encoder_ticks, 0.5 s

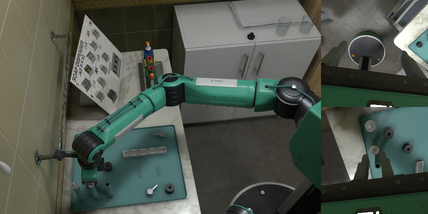R joints 78 48 -65 68 70 -95 43, 731 -467 178, 13 -7 -99, -46 -89 0, 23. L joints 104 13 -80 83 -77 105 -107, 578 -17 360, 0 0 -100, 0 -100 0, 110. Torso joints 632. Base. Camera 793 47 1175, -34 -50 -79, -83 56 0
2933,2598,1304,2823,2849,968,2537,23,3236,2196,1140,2996,1168,3238,834,110,632,0,0,2048

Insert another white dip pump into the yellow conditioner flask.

2905,2592,1304,2810,2839,1000,2531,23,3236,2196,1140,2996,1168,3239,834,110,632,0,0,2048
